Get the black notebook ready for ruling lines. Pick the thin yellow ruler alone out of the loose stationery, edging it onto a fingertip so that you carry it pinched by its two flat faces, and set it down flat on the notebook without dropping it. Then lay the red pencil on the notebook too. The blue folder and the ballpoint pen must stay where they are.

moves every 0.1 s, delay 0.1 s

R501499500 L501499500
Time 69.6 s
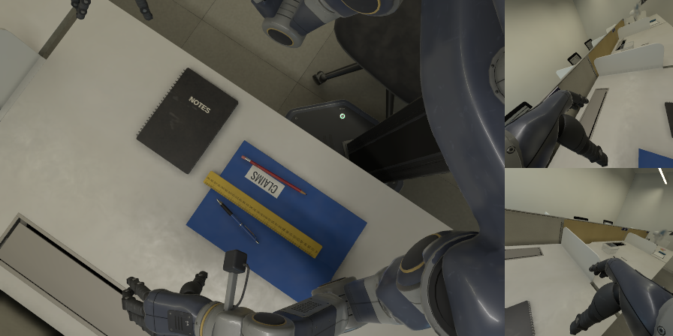C585 R438678337480589459403475494096t515488623i521606624m504606625r487607622l472604602e520697343 L465672217477595521597522509096t515512623i521394624m504394625r487393622l472396602e543695201

Lm500502500
L501500500i498500500m500519499r500511501l500502501
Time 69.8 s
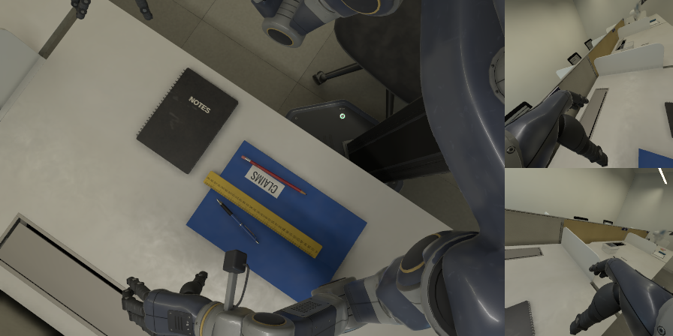C585 R438677337480589459403475494096t515488623i521606624m504606625r487607622l472604602e520697343 L465672217477595521597522509096t515512623i521394624m504394625r487393622l472396602e543695201

Li496500500m500544485r500542494l502524507
Li495500500m502556462r502564467l506554496
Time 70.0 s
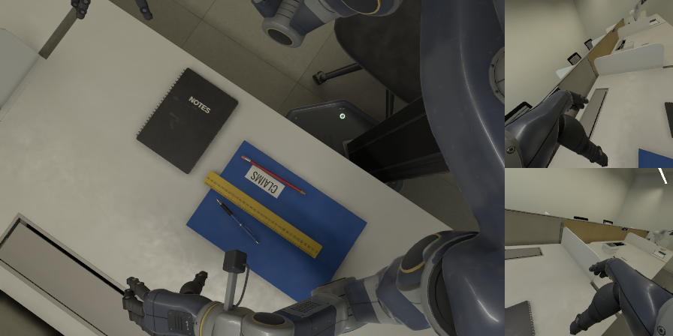C585 R438677337480589459403475494096t515488623i521606624m504606625r487607622l472604602e520697343 L465672217477595521597522509096t515512623i520394624m504405625r487400622l472397603e543695201

Lm502542456r503552448l507562468
Li498500500m502518468r502525456l504538454
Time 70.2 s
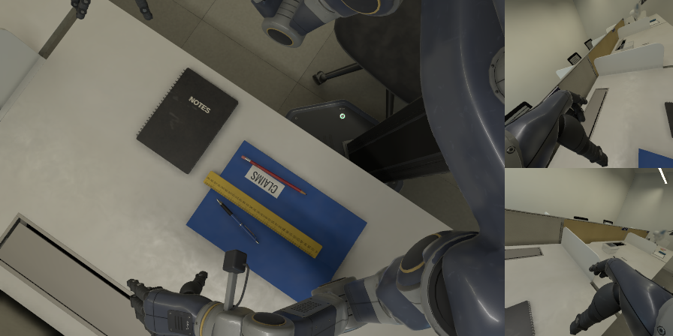C585 R438677337480589459403475494096t515488623i521606624m504606625r487607622l472604602e520697343 L465673217477595521597522509076t515512623i517395624m505447600r488449604l476436606e543695201

Lm501504486l502512462
Lm500501494r500500495l500500484
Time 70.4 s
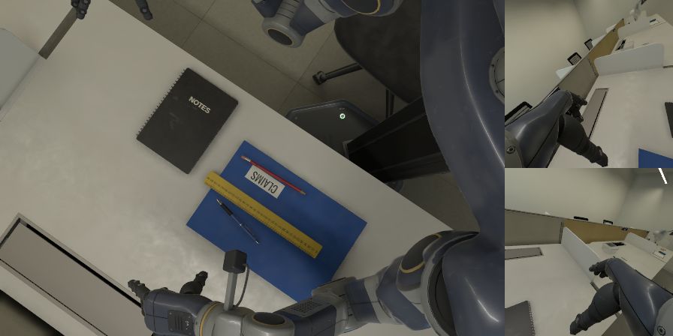C585 R438677337480589459403475494096t515488623i521606624m504606625r487607622l472604602e520697343 L465673217477595521597522509071t515512623i516396624m506456580r490461572l478462570e543695201

Rt500501500i500499500m500499500r500499500 Lt500499500i500501500m500500496r500499495l501500494
R503501497500499500500t500509501i500491501m500491500r500491500l500493504 L503501501500499500500t500491501i500509501m500500497
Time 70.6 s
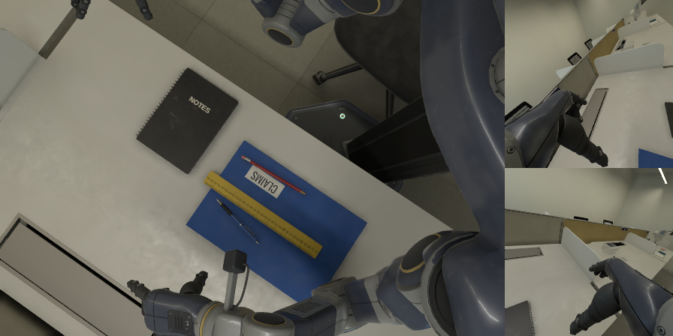C585 R438677337480589459403475494096t515488623i521606624m504606625r487607622l472604602e520697343 L465673217477595521597522509071t515512623i516395624m506456577r490461570l478461561e543695201

R505503493501497500500t500511501i500487501m500488500r500488500l500491505 L505504503501498500500t500487501i500512501
R507506487502495500500t500515501i500486501m500488500r500488500l501491504 L508508506502496500500t500486499i499515495
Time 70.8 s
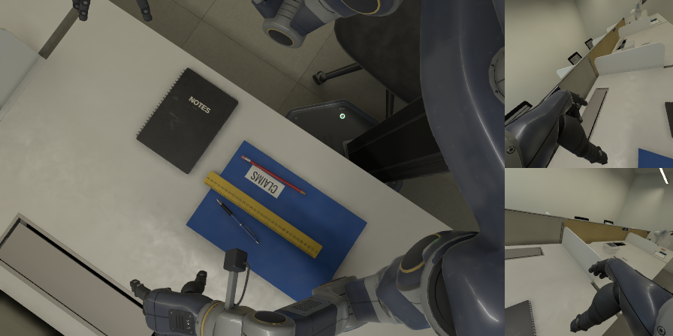C585 R438678336481589459403475492092t515493624i521600625m504601625r487601622l472601604e521697343 L466673217477595521597522510063t515507624i516401625m506456575r490460567l479461559e544696202

R510509480503493501500t500513500i500488500m500488500r500488500l501490504 L511512509502494499500t500488494i500514490
R514513473505490501500t500513500i500489500m500488500r500488500l500492503 L515517513503491499500t500487486i501514483
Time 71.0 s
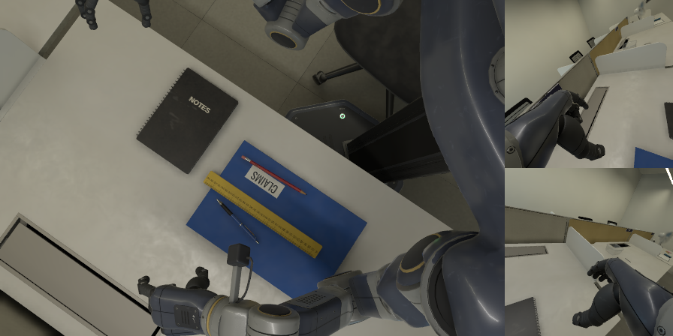C585 R440680333482590460404475488075t515502624i521591626m504594625r488594622l472595607e522697342 L468675219476595522597521514049t515498624i515411623m506456575r490460567l479461559e546697204

R517516467506487500500t500506500i500491500m500488500r500489500l500490502 L518522515504489499500t501489484i501510487
R520518463506485500500t500506500i500495500m500495500r500495500l500494500 L520525518504488498500t500495491i500503493
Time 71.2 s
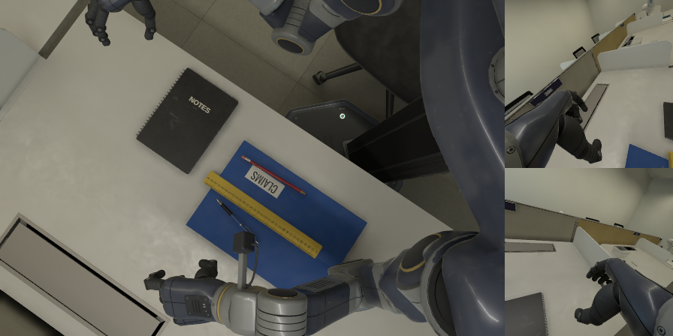C585 R442682328484591461405475481064t515508624i521585626m504588625r488588622l472590609e525699340 L470678221476594522596520519039t515491618i516419615m506456575r490460567l479461559e551699210

R521519460506484500500t500501500i500499500m500501500r500497500l500496500 L521526519504487498500t500496496i499499500
R521520458507483500500t500511499i500496499m500499499 L522527519504487498500t500493498i501505499m500500498r500500498l500500499
